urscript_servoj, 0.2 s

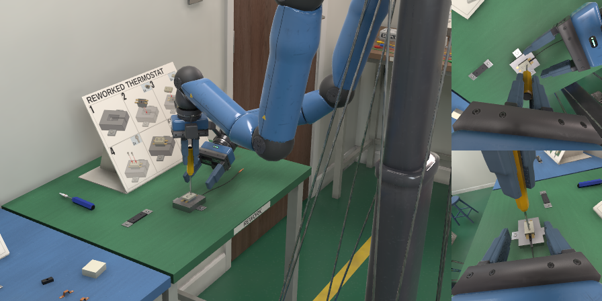R joints -15 7 63 70 -69 77, 436 81 62, 0 91 -42, 100 0 0, 66. L joints -16 3 105 0 -108 149, 439 115 138, 0 0 -100, -73 -69 0, 17. Torso joints 841. Base. Camera -571 1480 916, 50 -76 -41, -84 -55 1
servoj([-0.2608, 0.1276, 1.0939, 1.2217, -1.2009, 1.3435]) # right
rq_move(77) # right
servoj([-0.2723, 0.0603, 1.8349, 0.0025, -1.8918, 2.6006]) # left
rq_move(210) # left
set_torso([0.841])
set_base([0.000, 0.000, 0.0000])

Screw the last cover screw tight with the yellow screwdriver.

servoj([-0.2727, 0.0593, 1.8286, 0.0016, -1.8843, 2.8712]) # left
rq_move(255) # left
